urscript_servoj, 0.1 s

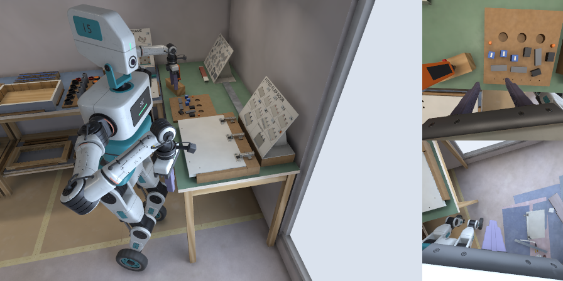R joints 97 68 -68 112 104 -115 47, 378 -340 279, 0 0 -100, 0 -100 0, 0. L joints 82 135 -91 95 -85 83 -6, 63 683 120, -1 0 -100, 56 -83 -1, 73. Torso joints 377. Base. Camera 636 -933 1028, -14 76 -64, 98 19 1
servoj([1.6952, 1.1955, -1.1949, 1.9510, 1.8085, -2.0065, 0.8164]) # right
rq_move(255) # right
servoj([1.4254, 2.3475, -1.5800, 1.6581, -1.4848, 1.4532, -0.0972]) # left
rq_move(110) # left
set_torso([0.377])
set_base([0.000, 0.000, 0.0000])

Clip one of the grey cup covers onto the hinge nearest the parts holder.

servoj([1.6963, 1.1940, -1.1945, 1.9488, 1.8092, -2.0079, 0.8160]) # right
servoj([1.4350, 2.3410, -1.6226, 1.8128, -1.5201, 1.4078, -0.0154]) # left
set_base([0.000, 0.000, 0.0001])
